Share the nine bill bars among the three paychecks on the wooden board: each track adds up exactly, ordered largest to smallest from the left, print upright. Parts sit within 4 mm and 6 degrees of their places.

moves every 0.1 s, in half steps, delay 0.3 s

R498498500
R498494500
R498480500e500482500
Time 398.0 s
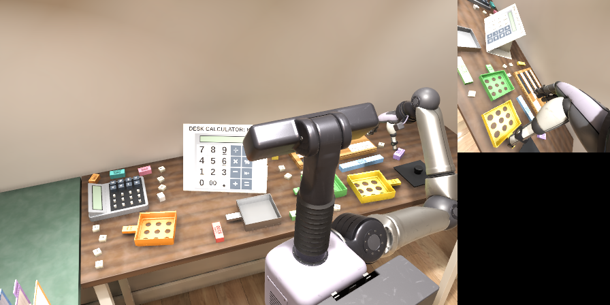C536 R609685511500600500449500586080t513490603i518589604m503590605r489590602e626693440

R498460498e500464500
R498442498e500446502
R496436498e500440502
R496436500e500438502
R498444500e500444500
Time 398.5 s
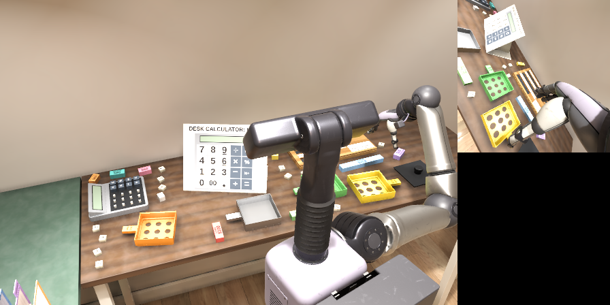C536 R609682511500600500449500586080t513490603i518589604m503590605r489590602e626690440

R498458500e500456496
hold
hold
hold
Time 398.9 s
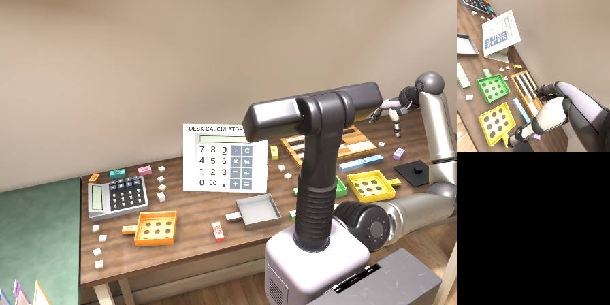C536 R609672511500600500449500586080t513490603i518589604m503590605r489590602e626679440

hold
hold
hold
Ri501500500r500493501
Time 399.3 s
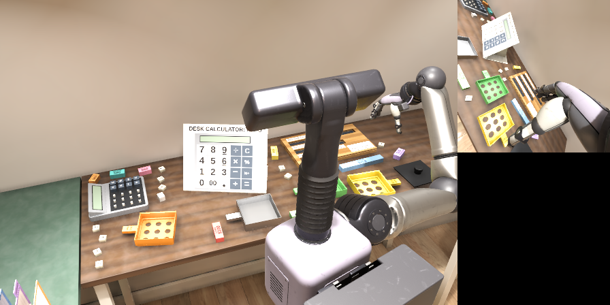C536 R609670511500600500449500586080t513490603i518589604m503590605r489590602e626678440

Rm501500500r500468497
Ri502500500m502500500r501447475
Rr502454458
Rr502476461
hold
Rr501499493
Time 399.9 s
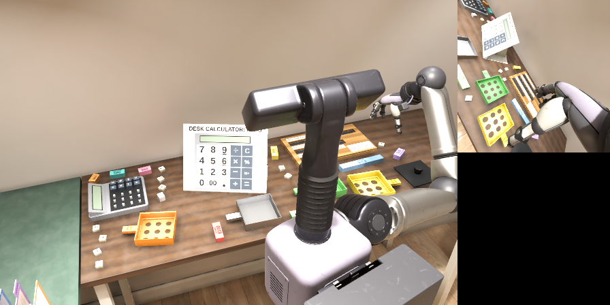C536 R609670511500600500449500586080t513490603i519589604m504590605r490557598e626678440

Rr500500495
R482506495500496500500t500508501i500489501m500492500r500501496
R457518487500488500500t500512501i500485501m500488500e505506488
R419534479500478500500t500512501i500487500m500488500e507512480
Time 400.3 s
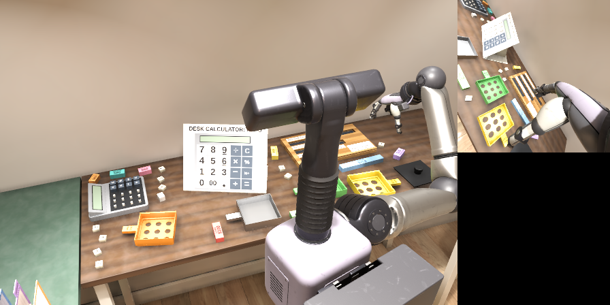C536 R609670511500600500449500586080t513489603i520589604m505590605r492533559e626678440

R381548471500468500500t500512500i500489500m500488500
R354558463500460500500t500512500i500489500m500488500
R340564459500456500500t500512500i500495500m500488500
R334568458500454502500t500505500i500495500m500495500
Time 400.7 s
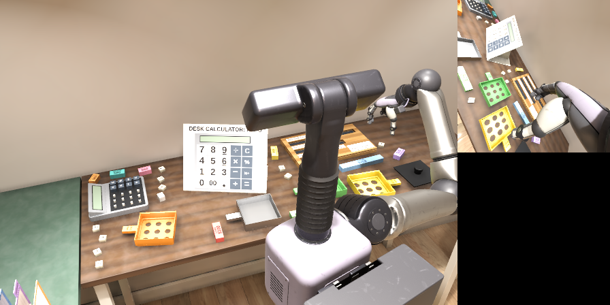C536 R604672510500600500445500583064t513500605i520575605m505579605r492534555e627679438

R332568456500454502500t500504500m500496500
R332570456500454502500
R330568456500454502500t500507499i500496499m500496499r500500498
R330570456498452502500t500501500i500499500m500499500r499500500
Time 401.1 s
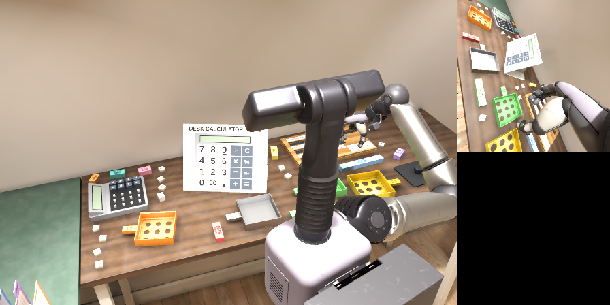C536 R577683504501600501426500567040t513512605i520566605m505566605r492534555e627680437

R332568456498452502500i500501500
R332570456500454502500m500501500r500500501
R332570456500454502500m500501500
R332570456500454502500e408388599
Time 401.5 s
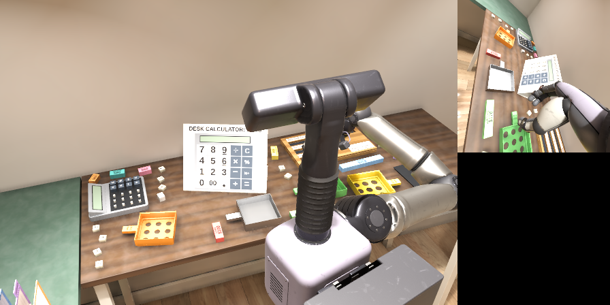C536 R554693498501600500413500549033t513517604i520562605m505563605r492534554e626675442

R332570456500454500500e382392603
R334570458502454500500
R334570458502454502500
R334572458500454502500
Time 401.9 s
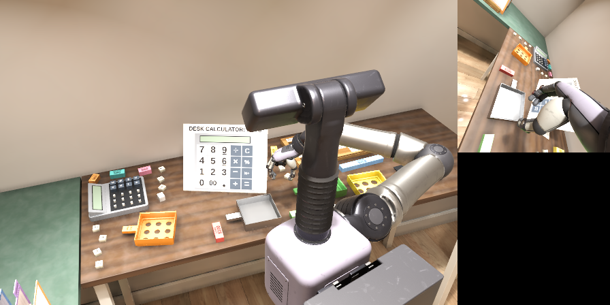C536 R525705491500600500402501522037t513515605i520564605m505564605r492534555e612655460

R338574459500456502500
R354578461500460502500
R382582467502468504500
R417578475502478504500e411550523
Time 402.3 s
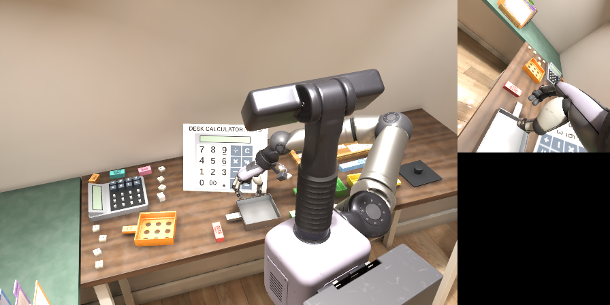C536 R500716485501600500400501497037t513515605i520564605m505564605r492534555e587648474

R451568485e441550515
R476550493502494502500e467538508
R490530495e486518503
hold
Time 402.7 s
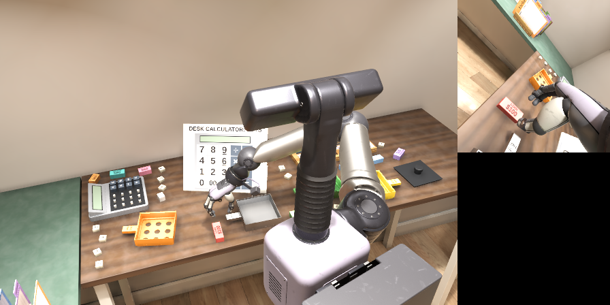C536 R482729480501600500402501481037t513515605i520564605m505564605r492534555e570654479

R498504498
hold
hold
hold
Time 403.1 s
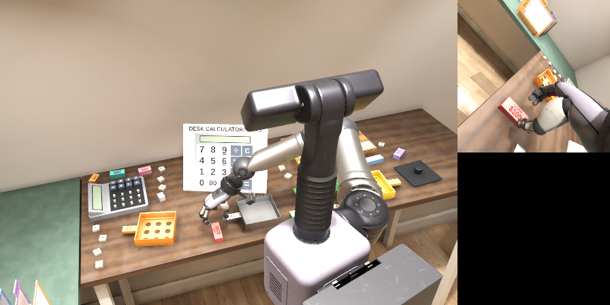C536 R480734480500600500402500479037t513515605i520564605m505564605r492534555e568657479

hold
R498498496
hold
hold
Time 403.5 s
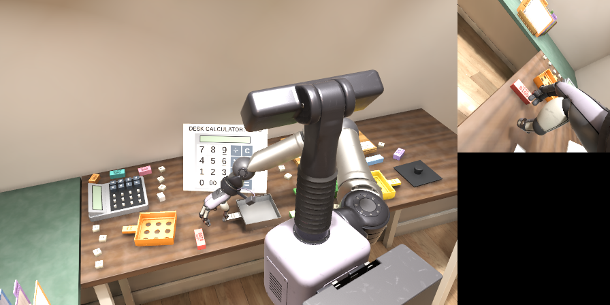C536 R480734480500600500402500479037t513515605i520564605m505564605r492534555e568657479

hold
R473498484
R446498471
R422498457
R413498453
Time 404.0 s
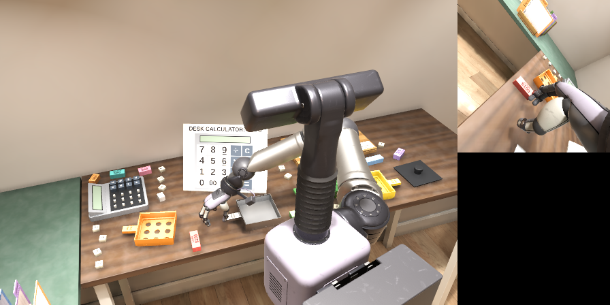C536 R480734480500600500402500479037t513515605i520564605m505564605r492534555e568656479

R422498457500500500500
R440498466
R463498478
hold
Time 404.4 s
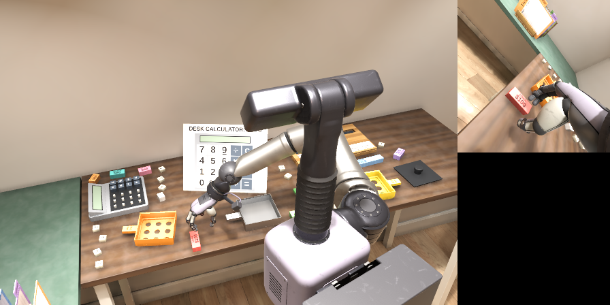C536 R468734474500600500402500479037t513515605i520564605m505564605r492534555e557655479

R492498494
hold
hold
hold
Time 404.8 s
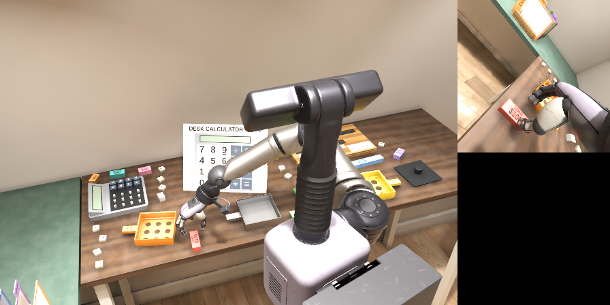C536 R462734471500600500402500479037t513515605i520564605m505564605r492534555e549654477

R502524500
R504548500e498532504
R504558500
R502550500t500505500i500496500m500496500
R500534500i500495500m500495500
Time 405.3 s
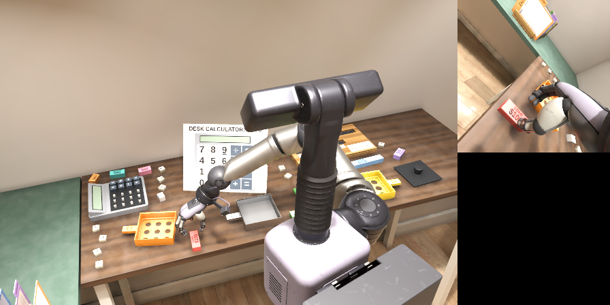C536 R462735471500600500402500479037t513515605i520564605m505564605r492534555e549654477

R500522498t500505500i500495500m500495500
R500512498t500505500i500495500m500495500
Rt500504500i500495500m500495500
Rt500504500i500495500m500495500
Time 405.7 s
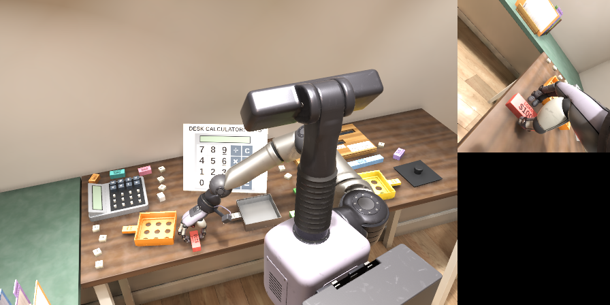C536 R463743471500600500402500479029t513519605i520561605m505561605r492534555e548660478

Rt500502500i500499500m500499500
Rt500507498i500498499m500498499r500500499
Rt501511497i499496499m500497498r500500497
Rt501512497m500495498
Rt501512497i499494499m500494498
R500482498t501511497r500500498
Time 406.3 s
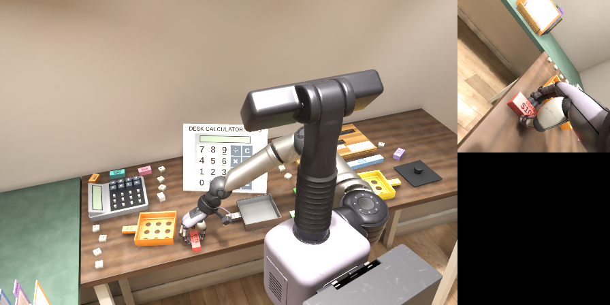C536 R463744471500600500402500479022t513522605i520557605m505557605r492534555e547661478

R500450498r500500498
R500406500500502500500r500500498
R504362502500508500500e536420494
R514336509500520500500r500500498e549394485
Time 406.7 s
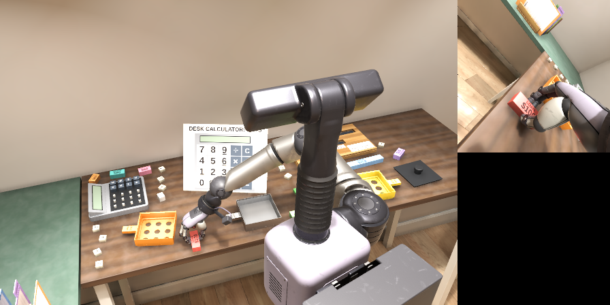C536 R463744471500600500402500479021t513522604i520557606m505557605r492534552e548660478

R527324518500536500500e560378473
R544338531500558500500e561362455
R560370542500580500500r500501498e552352433
R571412550500596498500e529352412
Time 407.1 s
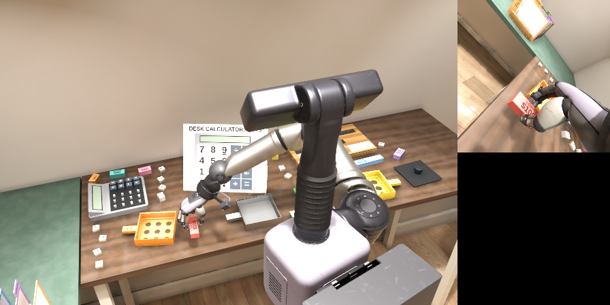C536 R463726472500600500401500483021t513523604i520557606m505557605r492534550e552649477

R577450555500604500500e500362396
R579478559500606500500e474384394
R579496561500606500500r500501499e463414410
R573518556500598500500e459452440
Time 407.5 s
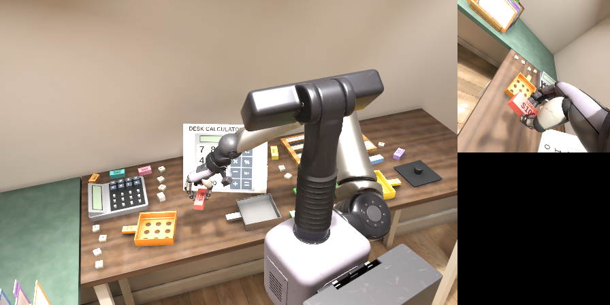C536 R473703479500600500404500527021t513523604i520557606m505557605r492535547e560621464

R561546548502582500500e457488477
R544564535502560500500
R523566519502536500500
R510552509
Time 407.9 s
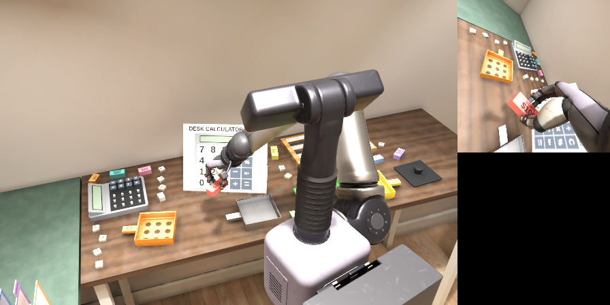C536 R484702487500600499428501570021t513523604i520557606m505557605r492536547e557611454

hold
hold
hold
hold
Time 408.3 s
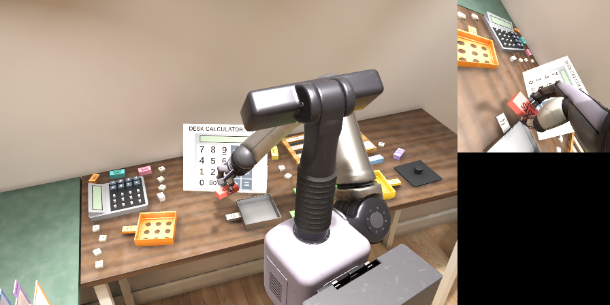C536 R490712492500600500449500586021t513523604i520557606m505557605r492536546e552614456

hold
hold
B502494497
B506484493
B511473487
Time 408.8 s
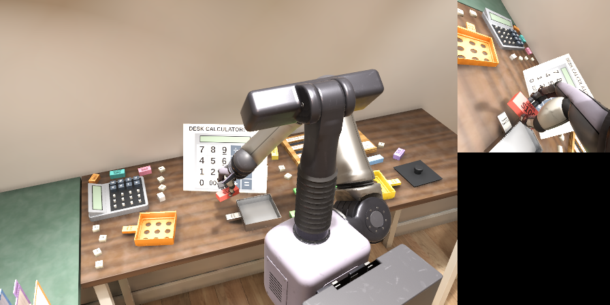C536 R490714492500600500449500586021t513523604i520557606m505557605r492536546e551615457

B515463482
B519454478
B521447475
B522442472
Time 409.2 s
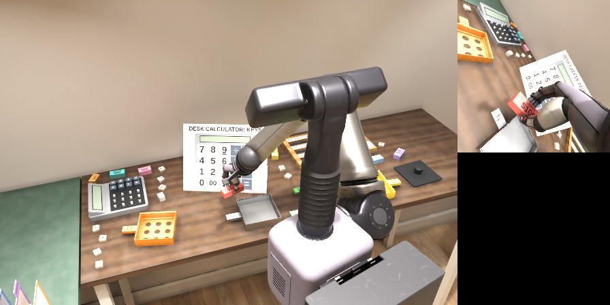C536 R495713497500600501451500587021t513523604i520557606m505557605r492536546e557615462

B523439470
B524438470
B524439471
B522442473
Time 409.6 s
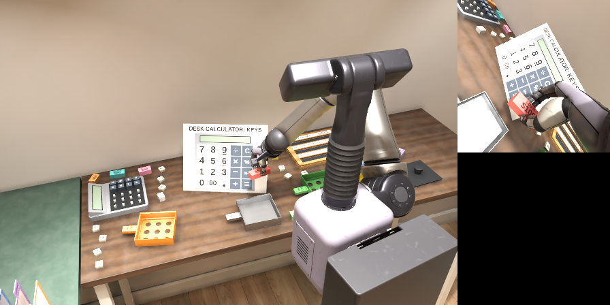C536 R523714522500600500459500591021t513523604i520557606m505557605r492536546e584615483

B520448475
B517456479
B514466483
B510476488
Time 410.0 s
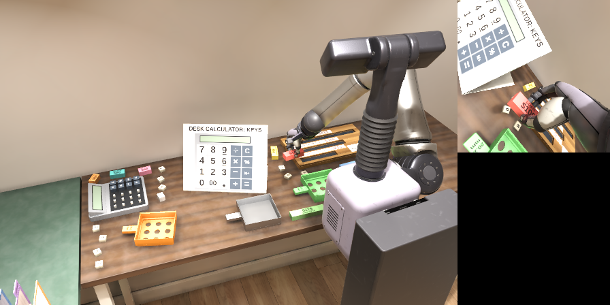C536 R554714544500600500466500594021t513523604i520557606m505557605r492536546e610615500

B505487494
hold
hold
hold
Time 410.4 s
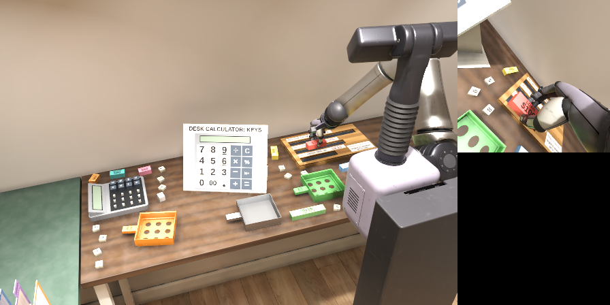C536 R570714555500600500471500596021t513523604i520557606m505557605r492536546e622615506

hold
hold
hold
hold
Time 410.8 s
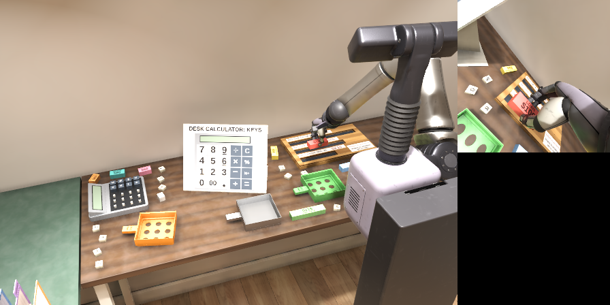C536 R570714554500600500471500596021t513523604i520557606m505557605r492536546e622615506

hold
R495512516
R492530538
R487554559
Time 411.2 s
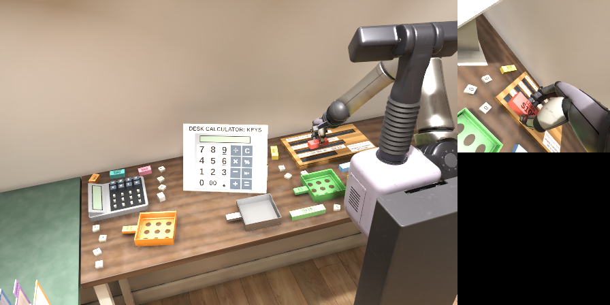C536 R570714554500600500471500596021t513523604i520557606m505557605r492536546e622615506

R484572571500502500500
R484580563
R487578547
R492566528
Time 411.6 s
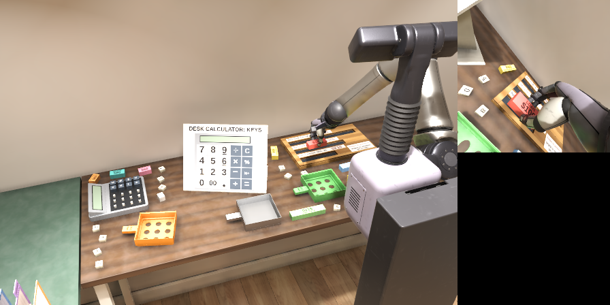C536 R569719560500600500471500596021t513523604i520557606m505557605r492536546e619621512

R495550512
R498530504
hold
hold
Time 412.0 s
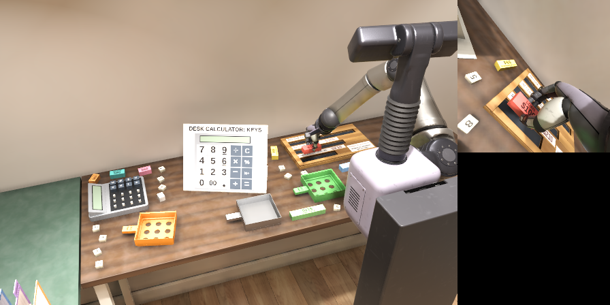C536 R568731568500600500472500596021t513523604i520557606m505557605r492536546e616632518

hold
hold
R500508498500498504500
R500516496500496506500
